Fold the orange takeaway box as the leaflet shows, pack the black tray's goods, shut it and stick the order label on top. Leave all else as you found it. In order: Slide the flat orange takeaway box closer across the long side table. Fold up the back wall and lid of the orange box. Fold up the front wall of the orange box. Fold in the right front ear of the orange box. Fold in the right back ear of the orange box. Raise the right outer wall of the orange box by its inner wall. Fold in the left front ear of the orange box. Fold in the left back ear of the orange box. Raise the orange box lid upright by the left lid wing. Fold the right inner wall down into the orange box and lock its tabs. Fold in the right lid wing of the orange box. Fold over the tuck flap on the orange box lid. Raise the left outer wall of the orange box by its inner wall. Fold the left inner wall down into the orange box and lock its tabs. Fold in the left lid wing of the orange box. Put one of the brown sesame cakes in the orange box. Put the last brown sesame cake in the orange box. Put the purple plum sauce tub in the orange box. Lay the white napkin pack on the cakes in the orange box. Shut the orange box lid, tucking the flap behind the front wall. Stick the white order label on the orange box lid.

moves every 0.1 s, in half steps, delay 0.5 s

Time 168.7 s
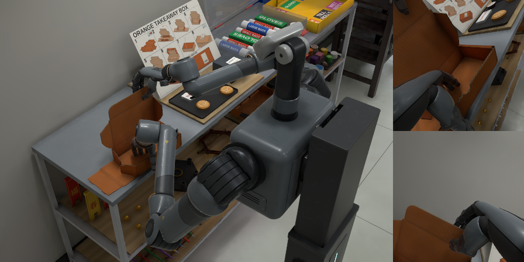C540 R447742596454589501431464563023t517525624i525563625m506566624r486565621e573714608 L453792563505600492542490410091t517507623i528400625m506399624r483400621e474763459

R498506503t500505500m500495500r500495500 Lm500505503
R498506503502500501500t500505500m500495500r500495500
Rt500501500m500497500r500495500
R497506500504500505500t500504498i500496498m500500499r501494500
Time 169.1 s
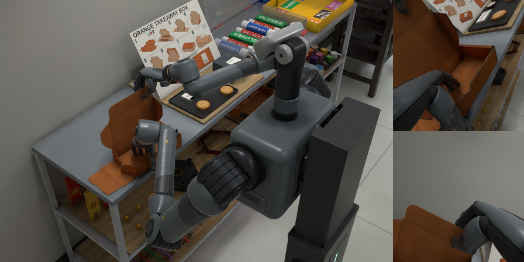C540 R447742596454589501431464563011t517530624i524556625m506560624r486559621e573714608 L453792563505599492542490410091t517507623i528400625m506399624r483400621e474763459

R496506502510500510500t501508497i499493497m500500499
R490510510515500517500t501511496i499492497m500499499
R482512517519500522500
R475520523520500523500r500498499e497540488
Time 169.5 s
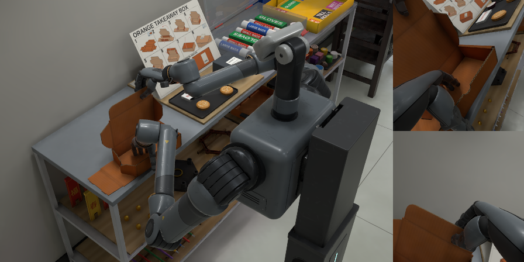C540 R447742596453588501432463563002t517535624i524553625m506554625r487553621e573715608 L453792563505600492542490410091t517507623i528400625m506399625r483400621e474763459

R468530529521500521500i499491496e491542486 Lm500506501
R468544529518500519500i499491497
R472558524515500517500
R477568520513500512500t500507498m500499499r500497498
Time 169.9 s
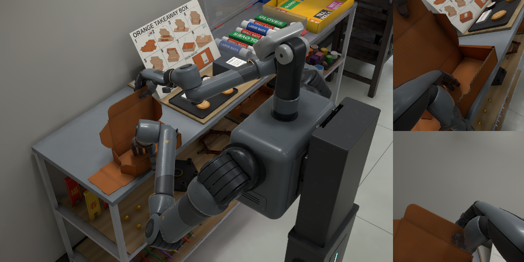C540 R446743597445583509436451559001t517536623i524553625m506553624r487549622e574718607 L453792563505600492542490410091t517507623i528400625m506399625r483400621e474763459

R482572517510500510500 Lm500507502
R487568510505500506500t500505499r500494497 Lm500507502
R495556504502500501500r501493497
R504524495m500497499r501493497e506502499 Lm500507502
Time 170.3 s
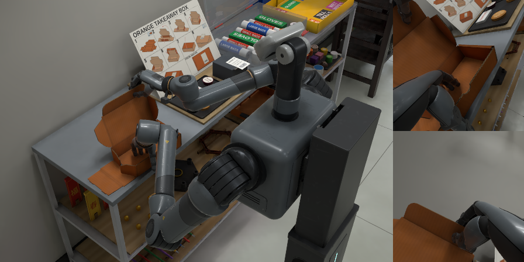C540 R441746602433571520445434551000t518539622i524556626m506553624r487550622e573727605 L453792563505600492542490410091t517507623i528400625m506398624r483400621e474763459

R514498485494500495500t501509497i499491497 Lm500507502
R523484477490500493500
R527480475488500489500
R528480473487500488500
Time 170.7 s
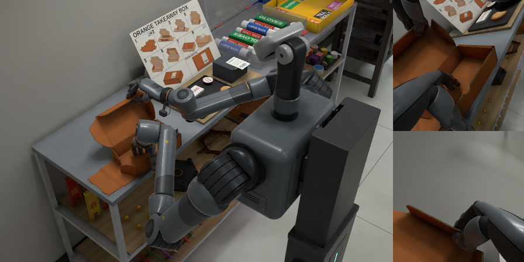C540 R437755605427564526451426545000t517538622i524554626m506556625r487556623e572736600 L453792563505600492542490410091t517507623i528400625m506399624r483400621e474763459

R527480475487500488500
R518490483490500490500e509476512
R505500494
hold
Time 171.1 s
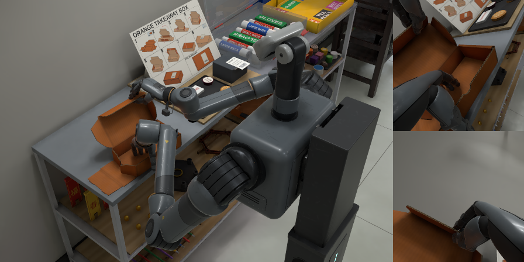C540 R441752602429566524449428547001t517538623i524554626m506556625r487556623e574734601 L453792563505600492542490410091t517507623i528400625m506399624r483400621e474763459

hold
R498506503497500498500t501506498i500496498m500499499r500497499 Lm500507503
R498504503t500501500i500499500m500499500r500499500
R499500502497500498500t500499500i500501500m500501500r500501500 Lm500508503
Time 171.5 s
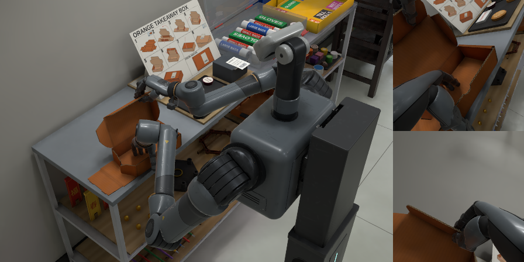C540 R446747597434573519444435551000t517538623i524553625m506555624r487555623e577729604 L453792563505600492542490410091t517507623i528400625m506399624r483400621e474763459

R501496498495500496500t500498500i500501500m500502500r500502500
R510486490t500498500i500502500m500503500r500502499
R516474482495502496500t500497500i500503500m500503500r500503500 L504526491
R521468479496502495500t500492500i501513500m500507500r499508499 L515526484m500507501
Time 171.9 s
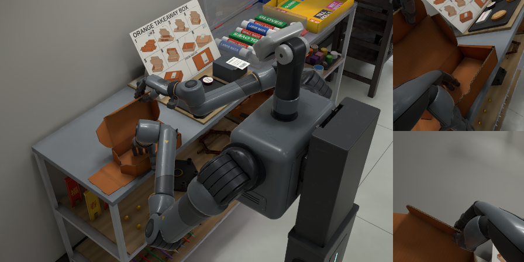C540 R446747597434573519443436551000t517538623i524554625m506555624r487555623e577728604 L453792563505600492542490410090t517507623i528400625m506400625r483400621e474763459

R525468474495500494500t500487501i501515499m500512500r499510499 L524526475m500507501
R535486464491502486500t500482501i502517499m500516500r499513499e510470510 L530526470
R544504448485502476500t500481500i502516499m500517500r499514499 L533524470
R553518437483504469500t500480500i502517500m500518500r498518500 L533524470m500512502
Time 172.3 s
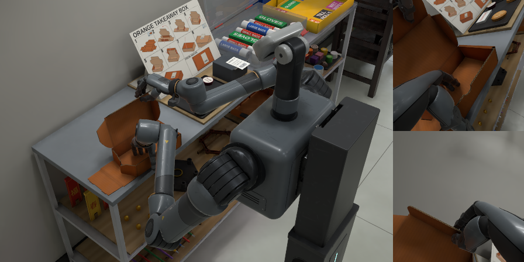C540 R448745595436575517442438553005t517535623i524556626m506558624r487557622e578727605 L453792563505600492542490410090t517507623i528400625m506400625r483400621e474763459

R558528431479504464500t500481500i502517500m500518500r498521500 L532524471m500513502
R559534429479504461500t500481500i502518500m500519500r498521500e486490502 L532524471
R554532433481504465500t500486500i501513500m500514500r498517498e479490501 L531524473m500514502
R533522457487502478500t500494500m500509500r499516498e483496499 L520524480
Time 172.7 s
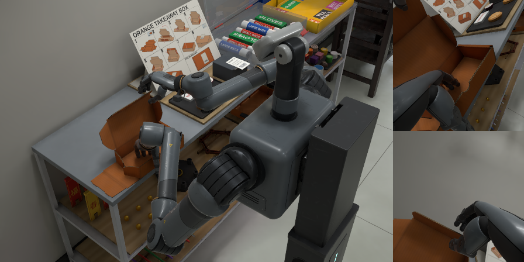C540 R456740588443581513438446557035t517521624i526573625m506572624r485569622e580722607 L457792559505600492542491410092t517507623i528400625m506396624r483400621e476765456

R509510484m500504500r499509498e493502500 Lm500513502
Rr500500501
Rr501494501 Lm500507501
R498504503m500499500 Lm500504502
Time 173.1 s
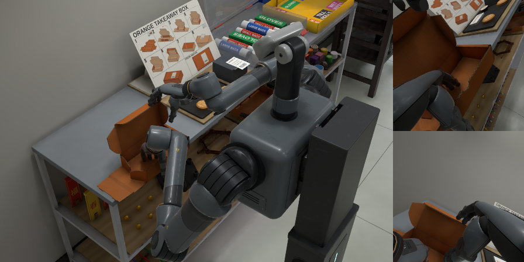C540 R469746572465594502429472565082t517496624i528595625m506595625r483596621e579719607 L463792555505600492542491410091t517507623i528400625m506398624r483400621e478766451

R498508503500498497500m500498500 L503518492t500496500i500503500m500508501r500503500
R499524504498486486500m500498500r500498500 L503492492t500491500i499508500m500510500r501509500
R499540504497472475500m500498501r500498501 L500462493t500487500i499512500m500512500r501512500
R502548504497466470500m500498501 L492432494497502498500t500488500i499511500m500511500r501512500
